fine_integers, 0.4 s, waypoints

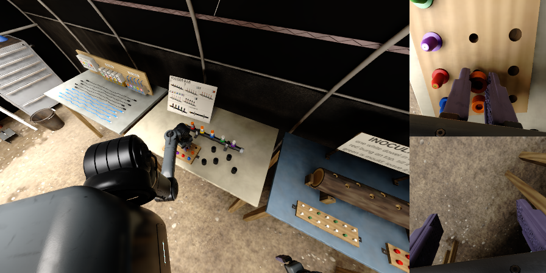R 468 -163 925, 0 0 -100, 0 100 0, 94. L 196 576 877, 0 0 -100, 86 51 0, 21. Base. Head 73 55. Camera 180 69 1719, 16 55 -82, 96 -29 0
46799,-16304,92509,1,-31412,2,9400,19640,57619,87678,15618,27253,-55,2146,0,0,0,12816,9577

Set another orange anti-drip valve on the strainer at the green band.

46888,-16295,92544,0,-31416,0,9400,25587,57450,93376,15584,27316,42,47,-6,8,1,12780,9587
